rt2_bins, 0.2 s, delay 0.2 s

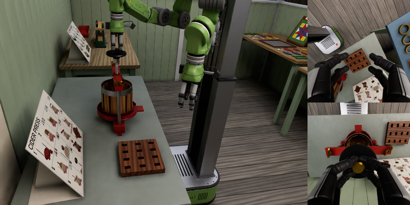R 491 65 407, 3 0 -100, -1 100 0, 0, tips 19 -6 144, 18 6 144, -18 10 145, -18 -13 145. L 256 533 356, 1 0 -100, 54 84 1, 49, tips 19 33 147, 18 -32 147, -18 -33 147, -18 33 147. Base. Camera 553 1255 765, -20 -85 -48, -98 19 6

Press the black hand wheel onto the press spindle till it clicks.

0 129 128 136 128 128 128 255 128 128 128 128 128 128 128 128 128 128 128 128 129 128 128 128 128 128 154 128 128 128 128 128 128 128 128 128 128 128 128 128 128 128
